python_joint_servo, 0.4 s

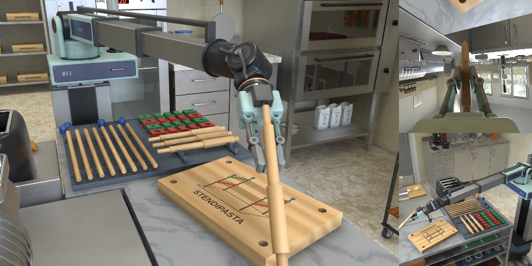R joints -12 89 285 285 -43 -43 -128, 1240 152 187, 81 -30 -50, 35 94 0, 17. Torso joints 701. Base. Camera 1680 -160 437, -86 37 -36, 40 92 0
arm.servo_j([-0.215, 1.561, 0.285, 0.285, -0.752, -0.747, -2.228])
arm.gripper.move(0.017)
torso.move(0.701)
base.move(0.000, 0.000, 0.000)

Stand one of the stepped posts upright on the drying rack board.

arm.servo_j([-0.207, 1.618, 0.264, 0.264, -0.562, -0.916, -2.318])
arm.gripper.move(0.000)
